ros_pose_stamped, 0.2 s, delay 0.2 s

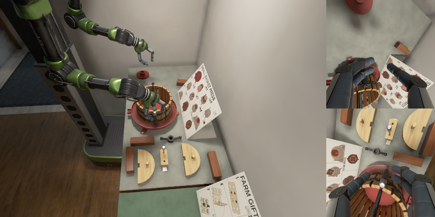R 472 -284 226, 24 -6 -97, -87 -45 -19, 47, tips 0 -33 145, 12 31 147, -12 31 146. L 392 165 240, 42 -8 -91, 86 36 37, 28, tips 0 23 145, 12 -22 146, -12 -22 146. Base. Camera 520 -830 950, -2 63 -78, 100 4 1
right_pose: {position: {x: 0.4721, y: -0.2843, z: 0.2265}, orientation: {x: -0.842, y: 0.524, z: -0.119, w: 0.038}}
right_gripper: {position: 0.0469}
right_thumb: {thumb_x: 0.0000, thumb_y: -0.0326, thumb_z: 0.1454}
right_index: {index_x: 0.0115, index_y: 0.0314, index_z: 0.1467}
right_middle: {middle_x: -0.0115, middle_y: 0.0315, middle_z: 0.1463}
left_pose: {position: {x: 0.3923, y: 0.1652, z: 0.2403}, orientation: {x: 0.557, y: 0.801, z: 0.090, w: 0.198}}
left_gripper: {position: 0.0277}
left_thumb: {thumb_x: 0.0000, thumb_y: 0.0229, thumb_z: 0.1455}
left_index: {index_x: 0.0115, index_y: -0.0221, index_z: 0.1463}
left_middle: {middle_x: -0.0115, middle_y: -0.0217, middle_z: 0.1464}
base: {forward: 0.0000, left: 0.0000, turn_left: 0.000}

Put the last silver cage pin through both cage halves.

right_pose: {position: {x: 0.4929, y: -0.3414, z: 0.1963}, orientation: {x: -0.890, y: 0.410, z: -0.198, w: 0.029}}
right_gripper: {position: 0.0471}
right_index: {index_x: 0.0115, index_y: 0.0316, index_z: 0.1467}
right_middle: {middle_x: -0.0115, middle_y: 0.0316, middle_z: 0.1463}
left_pose: {position: {x: 0.3924, y: 0.1652, z: 0.2402}, orientation: {x: 0.558, y: 0.801, z: 0.091, w: 0.198}}
left_gripper: {position: 0.0276}
left_thumb: {thumb_x: 0.0000, thumb_y: 0.0224, thumb_z: 0.1448}
left_index: {index_x: 0.0115, index_y: -0.0222, index_z: 0.1462}
left_middle: {middle_x: -0.0115, middle_y: -0.0220, middle_z: 0.1462}
